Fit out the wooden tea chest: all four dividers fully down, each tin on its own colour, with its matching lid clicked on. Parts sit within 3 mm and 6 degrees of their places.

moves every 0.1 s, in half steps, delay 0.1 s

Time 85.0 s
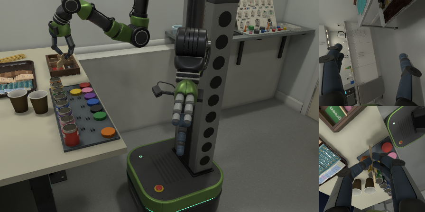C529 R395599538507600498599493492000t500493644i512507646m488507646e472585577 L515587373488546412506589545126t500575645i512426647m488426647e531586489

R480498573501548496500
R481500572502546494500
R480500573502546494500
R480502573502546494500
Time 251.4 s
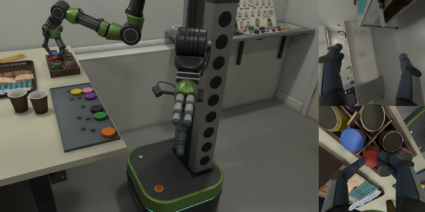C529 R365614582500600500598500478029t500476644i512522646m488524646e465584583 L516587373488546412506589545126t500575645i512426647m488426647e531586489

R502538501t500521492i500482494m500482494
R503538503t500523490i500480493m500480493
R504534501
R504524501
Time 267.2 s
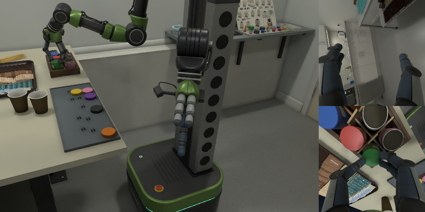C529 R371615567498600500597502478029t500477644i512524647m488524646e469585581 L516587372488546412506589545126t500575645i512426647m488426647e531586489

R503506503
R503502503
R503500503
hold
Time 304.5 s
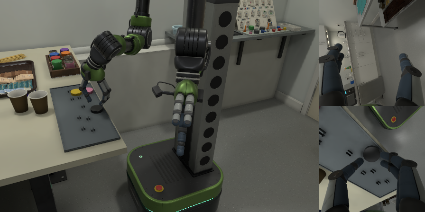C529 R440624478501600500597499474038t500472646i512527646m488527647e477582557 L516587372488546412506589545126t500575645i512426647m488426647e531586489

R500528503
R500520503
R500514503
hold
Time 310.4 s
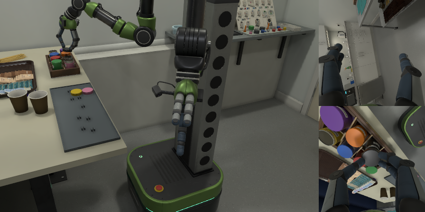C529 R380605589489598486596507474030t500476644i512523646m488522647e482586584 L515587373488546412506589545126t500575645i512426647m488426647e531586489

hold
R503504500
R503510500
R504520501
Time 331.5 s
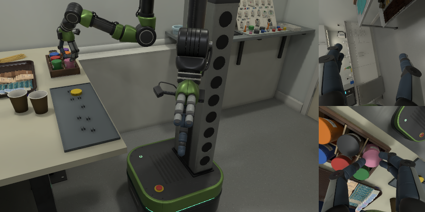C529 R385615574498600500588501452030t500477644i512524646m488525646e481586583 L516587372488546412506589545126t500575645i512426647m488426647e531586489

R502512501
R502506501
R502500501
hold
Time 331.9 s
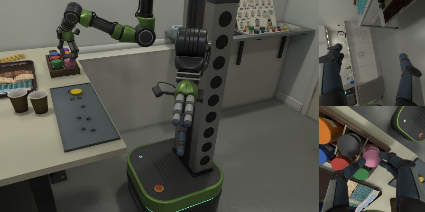C529 R385615574500600500588500452030t500477644i512524646m488525646e481586583 L516587373488546412506589545126t500575645i512426647m488426647e531586489

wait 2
Rt500523492i500481494m500480494
Rt500512497i500490497m500489497
R502500501t500499501i500501500m500499500
Rt500494501i500504500m500503500
Rt500493501i500505500
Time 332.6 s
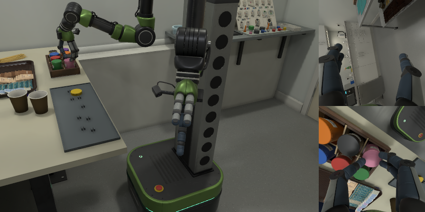C529 R385615574500600500588500452030t500477644i512524646m488525646e481586583 L515586373488546412506589545126t500575645i512426647m488426647e531586489

Rt500493501m500504500
Rt500495501i500501500m500502500
Rt500496501
R502496501
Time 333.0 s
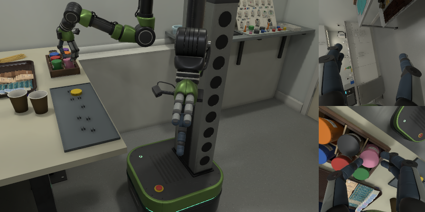C529 R385615574500600500588500452040t500470645i512528646m488528646e481586583 L515587373488546412506589545126t500575645i512426647m488426647e531586489

R502488501
R505476494500498500500t500500501
R511464480500492500500t500502500
R522458453500486500500
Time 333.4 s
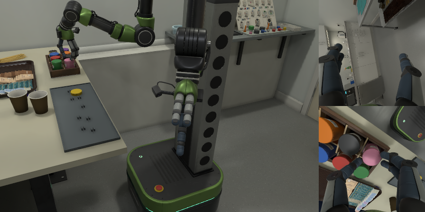C529 R386612574500600500588500453042t500468646i512528646m488528646e480586583 L515587373488546412506589545126t500575645i512426647m488426647e531586489

R532460425500480500500t500502499
R542468400500476500500
R549478385498472499500t500501500
R551486379498472499500
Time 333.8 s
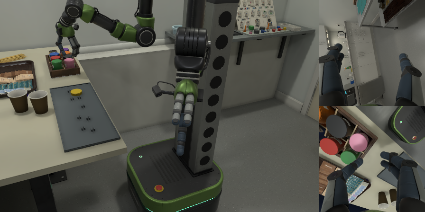C529 R391606560500600501593501464040t500471645i512528646m488528646e480586583 L515586373488546412506589545126t500575645i512426647m488426647e531586489

R553492376498472499500
R553498376498470499500
R554506374498470499500
R552512378498470499500
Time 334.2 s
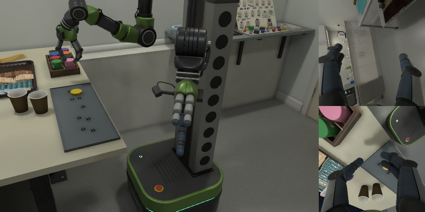C529 R400605539500600501598500481039t500471646i512528646m488528646e480586581 L515587373488546412506589545126t500575645i512426647m488426647e531586489

R549520381497472500500
R544530397497476500500
R534540419497478500500
R523552449498484499500
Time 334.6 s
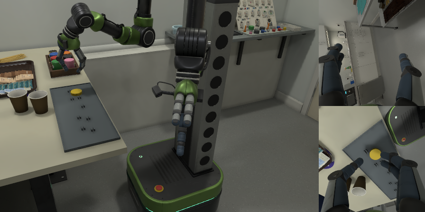C529 R408609518500600500600500497039t500471646i512528646m488528646e479586578 L515587372488546412506589545126t500575645i512426647m488426647e531586489

R512560476
R505560494
R502546501
R500528503
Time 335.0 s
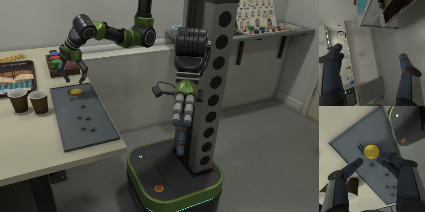C529 R410619513500600500600500502039t500471646i512528646m488528646e479586578 L515587373488546412506589545126t500575645i512426647m488426647e531586489

R500512503
hold
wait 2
R502492501
R502482501
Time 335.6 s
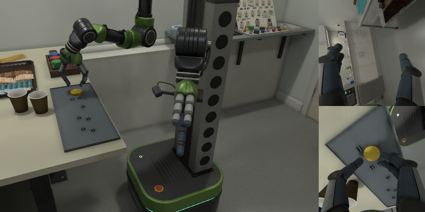C529 R410621514500600500600500502039t500471646i512528646m488528646e480586579 L516587373488546412506589545126t500575645i512426647m488426647e531586489

R502462501
R502448501500502500500
R500454503500510500500
R500470500500520500500
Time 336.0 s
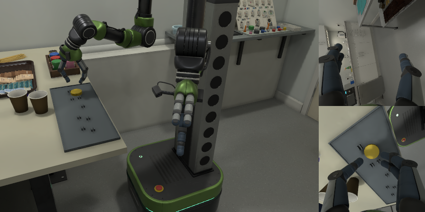C529 R410616514500600500600500502039t500471646i512528646m488528646e479586578 L515587373488546412506589545126t500575645i512426647m488426647e531586489

R500486500500526500500
R502492501500530500500
R500496503502532501500
R500496503502532501500
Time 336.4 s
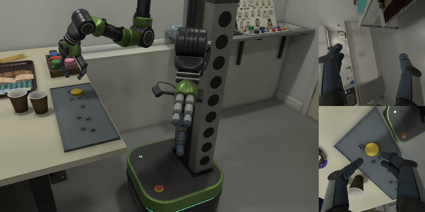C529 R410612513500600500599500488039t500471646i512528646m488528646e477586576 L515587372488546412506589545126t500575645i512426647m488426647e531586489

R502498501500532500500
R503498503500532500500
R502500504500532500500
R500500503500532500500
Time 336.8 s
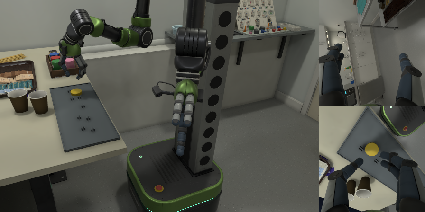C529 R410612514500600500595500469039t500471646i512528646m488528646e476585573 L515587372488546412506589545126t500575645i512426647m488426647e531586489

R500500503500532500500
R502502501500532500500
R502504501500532500500
R502512501500528500500
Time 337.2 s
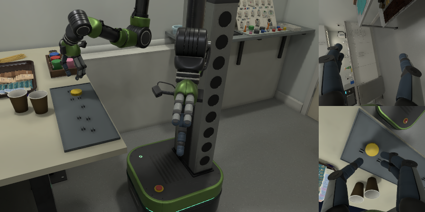C529 R410612514500600500587500451039t500471646i512528646m488528646e474585571 L515587372488546412506589545126t500575645i512426647m488426647e531586489

R502530501500518500500
R502546501
R502548504
R500534503
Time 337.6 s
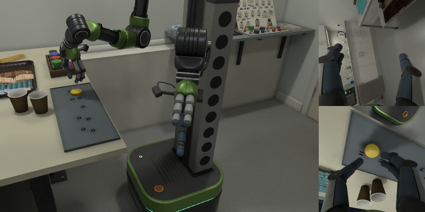C529 R410617514500600500580500441039t500471646i512528646m488528646e474585570 L515587372488546412506589545126t500575645i512426647m488426647e531586489

R500518503500500500500
hold
hold
hold
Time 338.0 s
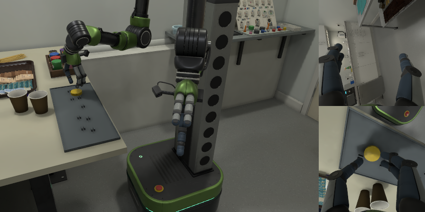C529 R410622514500600500580500440039t500471646i512528646m488528646e474585571 L516587373488546412506589545126t500575645i512426647m488426647e531586489

R502502501
R502508501
R502520501500502500500
R502528501
R502530501
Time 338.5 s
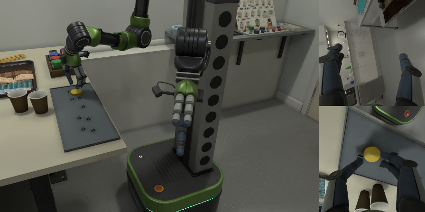C529 R410623514500600500580500440039t500471646i512528646m488528646e474585571 L516587373488546412506589545126t500575645i512426647m488426647e531586489

R502528501
R502520501
R502514501
hold
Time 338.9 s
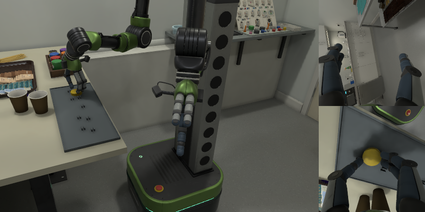C529 R410628514500600500580500440039t500471646i512528646m488528646e475585572 L515587372488546412506589545126t500575645i512426647m488426647e531586489

hold
hold
Rt500505500i500497500m500496500
Ri500496500m500495500
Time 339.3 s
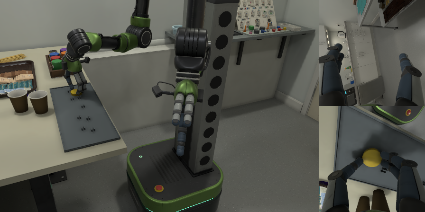C529 R410629513500600500580500440039t500471646i512527646m488528646e475585572 L516587372488546412506589545126t500575645i512426647m488426647e531586489

Rt500505500i500496500
Rt500505499i500498500
Rt500506498i500497499m500496499
Rt500507498i500495499m500495499
Rt500507498m500494498
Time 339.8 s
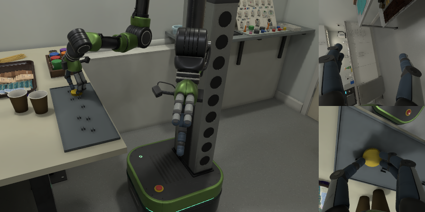C529 R410629513500600500580500440030t500477645i512524646m488525647e475585572 L516587372488546412506589545126t500575645i512426647m488426647e531586489

Rt500506498i500495499m500494498
Rt500507498i500494499m500493498
Rt500508497i500493498
Rt500509497m500492498
R500498503
R500496503t500511497i500491498m500490498
R500488503
R502478501t500513496i500490497m500489497
R502456501
R502436501t500514495i500489497m500488496
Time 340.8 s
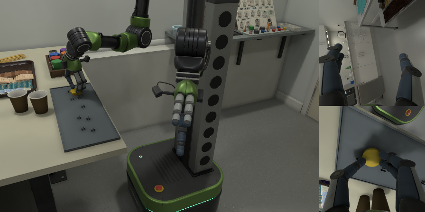C529 R410627514500600500580500440030t500478645i512524646m488525647e475585571 L515587372488546412506589545126t500575645i512426647m488426647e531586489

R500412500
R499396502t500516494i500487496m500486496
R499394504
R496406512t500518493i500486495m500485495
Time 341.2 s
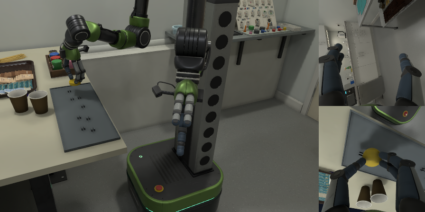C529 R410614513500600500580500440030t500478645i512524646m488525647e473584569 L516587373488546412506589545126t500575645i512426647m488426647e531586489

R482428535499500502500
R466450562497500503500t500519492i500485495m500484494
R449466590
R439476608496500505500t500521492i500483495m500482494
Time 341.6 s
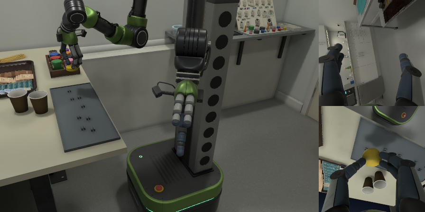C529 R407600518499600499580500440030t500478645i512524646m488525647e470584567 L516587372488546412506589545126t500575645i512426647m488426647e531586489

R433482618498502506500
R431486621498502506500t500522491i500482494m500481494
R431488621498506506500
R431492621496508505500t500524490i500481493m500480493
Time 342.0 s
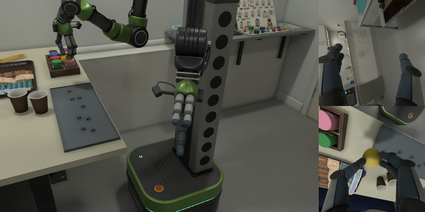C529 R396596537497600497579501439030t500478645i512524647m488525647e471585574 L515587373488546412506589545126t500575645i512426647m488426647e531586489

R432494623495510506500
R431498624497512507500t500525489i500480492m500479492
R431500624497514507500
R430502623498516506500
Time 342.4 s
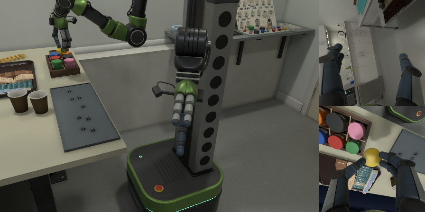C529 R384595559494600495576501435029t500478644i512524647m488525647e469585578 L515587373488546412506589545126t500575645i512426647m488426647e531586489

R431502621498520506500
R431504621498522506500
R431508621498524506500
R432512620498526506500
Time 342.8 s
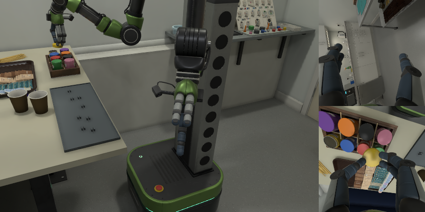C529 R371596580490599494568502427030t500478644i512524646m488525647e463584581 L515587373488546412506589545126t500575645i512426647m488426647e531586489

R433516615498528506500
R439520608498528506500
R449528590498524506500
R462534567499518504500
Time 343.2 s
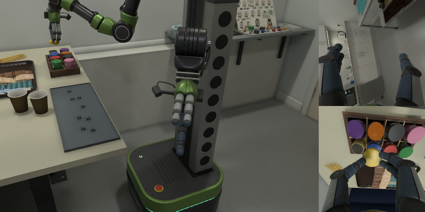C529 R360599600486599493556502417030t500478644i512524646m488525647e455582586 L515586373488546412506589545126t500575645i512426647m488426647e531586489

R479532539500512503500
R492526517
R500516503
hold
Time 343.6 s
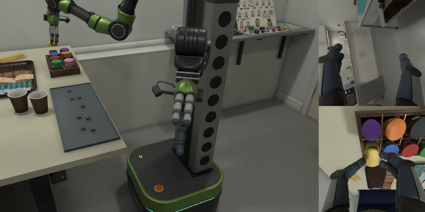C529 R354604609484599494548502413030t500478644i512524646m488525647e452580588 L515586373488546412506589545126t500575645i512426647m488426647e531586489

R503502500
hold
hold
R500504500
R500508497
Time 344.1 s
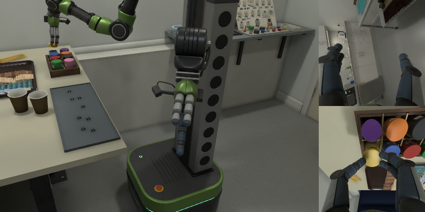C529 R354606609484599494548503412030t500478644i512524646m488525647e452581588 L515586373488546412506589545126t500575645i512426647m488426647e531586489

R500520497
R500526497
R500528500
R500520500
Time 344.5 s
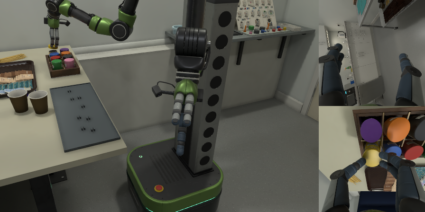C529 R354609609484599494548503412030t500478644i512524646m488525647e453581588 L515586373488546412506589545126t500575645i512426647m488426647e531586489

R502514501
R502510501
R500506500
R498502499
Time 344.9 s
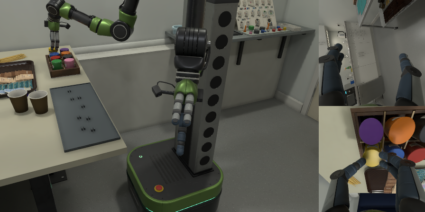C529 R354612609484599494548503412030t500478644i512524646m488525647e454581587 L515586373488546412506589545126t500575645i512426647m488426647e531586489

R497500497
hold
R496502499501500496500
R494502498504500488500
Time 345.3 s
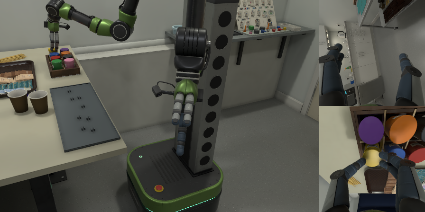C529 R353612609484599494548503412030t500478644i512524646m488525647e453581587 L515586373488546412506589545126t500575645i512426647m488426647e531586489

R494504498505500484500
R495502496507500482500
R496502499507500482500
R498502499505500484500
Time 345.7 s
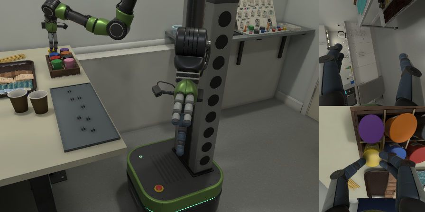C529 R352613608492600497548501413030t500478644i512524646m488525647e448579587 L515586373488546412506589545126t500575645i512426647m488426647e531586489

R500500500504500488500
hold
hold
hold
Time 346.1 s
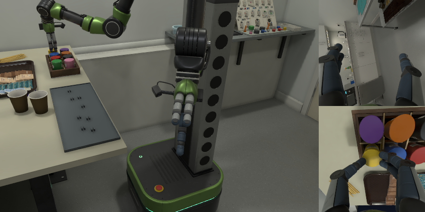C529 R352614608500600500548500413030t500478644i512524646m488525647e444578587 L515586373488546412506589545126t500575645i512426647m488426647e531586489

hold
hold
R503498500
hold
